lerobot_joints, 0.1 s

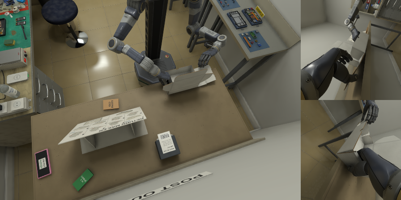R joints 47 59 -71 83 81 -67 -74, 563 -151 20, 42 -1 -91, 0 100 -1, 4, tips 15 45 123, 21 63 124, 4 63 124, -12 63 120, -26 62 109. L joints 50 16 -31 94 87 -78 -105, 513 164 50, 69 -43 -59, 1 81 -58, 52, tips 16 -13 124, 21 -78 125, 4 -80 125, -13 -79 121, -28 -83 110. Torso joints 529. Base. Camera 986 -416 983, -33 13 -94, 29 96 3
{"right_j1.pos": 47.1, "right_j2.pos": 59.1, "right_j3.pos": -70.9, "right_j4.pos": 83.3, "right_j5.pos": 80.5, "right_j6.pos": -66.9, "right_j7.pos": -73.7, "right_grip.pos": 4, "right_thumb_x.pos": 15.3, "right_thumb_y.pos": 44.7, "right_thumb_z.pos": 122.7, "right_index_x.pos": 21.3, "right_index_y.pos": 63.4, "right_index_z.pos": 124.0, "right_middle_x.pos": 4.0, "right_middle_y.pos": 63.2, "right_middle_z.pos": 124.3, "right_ring_x.pos": -12.1, "right_ring_y.pos": 62.8, "right_ring_z.pos": 119.8, "right_little_x.pos": -26.5, "right_little_y.pos": 62.3, "right_little_z.pos": 108.9, "left_j1.pos": 50.2, "left_j2.pos": 16.2, "left_j3.pos": -30.7, "left_j4.pos": 93.6, "left_j5.pos": 87.3, "left_j6.pos": -77.9, "left_j7.pos": -105.1, "left_grip.pos": 54, "left_thumb_x.pos": 15.8, "left_thumb_y.pos": -12.9, "left_thumb_z.pos": 124.3, "left_index_x.pos": 21.1, "left_index_y.pos": -78.5, "left_index_z.pos": 125.2, "left_middle_x.pos": 4.4, "left_middle_y.pos": -80.3, "left_middle_z.pos": 125.2, "left_ring_x.pos": -12.5, "left_ring_y.pos": -79.4, "left_ring_z.pos": 121.4, "left_little_x.pos": -27.8, "left_little_y.pos": -83.3, "left_little_z.pos": 109.6, "t1.pos": 528.7, "forward.pos": 0.0, "left.pos": 0.0, "turn_left.pos": 0.0}

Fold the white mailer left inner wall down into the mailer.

{"right_j1.pos": 46.8, "right_j2.pos": 58.7, "right_j3.pos": -71.4, "right_j4.pos": 82.7, "right_j5.pos": 80.1, "right_j6.pos": -66.6, "right_j7.pos": -74.1, "right_grip.pos": 0, "right_thumb_x.pos": 17.0, "right_thumb_y.pos": 70.0, "right_thumb_z.pos": 109.6, "right_index_x.pos": 21.1, "right_index_y.pos": 50.7, "right_index_z.pos": 119.7, "right_middle_x.pos": 4.6, "right_middle_y.pos": 56.4, "right_middle_z.pos": 122.1, "right_ring_x.pos": -11.9, "right_ring_y.pos": 58.8, "right_ring_z.pos": 118.6, "right_little_x.pos": -26.7, "right_little_y.pos": 62.8, "right_little_z.pos": 108.8, "left_j1.pos": 48.3, "left_j2.pos": 17.8, "left_j3.pos": -29.6, "left_j4.pos": 96.6, "left_j5.pos": 90.4, "left_j6.pos": -74.8, "left_j7.pos": -99.4, "left_grip.pos": 43, "left_thumb_x.pos": 15.8, "left_thumb_y.pos": -24.1, "left_thumb_z.pos": 123.4, "left_index_x.pos": 21.1, "left_index_y.pos": -72.0, "left_index_z.pos": 124.7, "left_middle_x.pos": 3.9, "left_middle_y.pos": -79.3, "left_middle_z.pos": 125.2, "left_ring_x.pos": -12.6, "left_ring_y.pos": -75.4, "left_ring_z.pos": 121.4, "left_little_x.pos": -27.7, "left_little_y.pos": -76.7, "left_little_z.pos": 109.6, "t1.pos": 528.3, "forward.pos": 0.0, "left.pos": 0.0, "turn_left.pos": 0.0}
